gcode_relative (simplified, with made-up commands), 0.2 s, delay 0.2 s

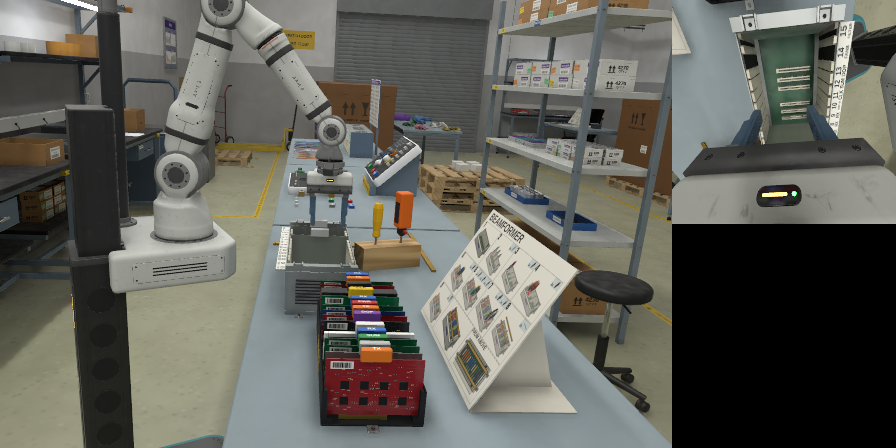R 377 -175 198, 0 0 -100, -91 42 0, 64. Base. Camera -250 -1379 549, 46 85 -26, 88 -46 5

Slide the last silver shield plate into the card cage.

G91 G1 X-15.4 Y-46.2 Z-0.6
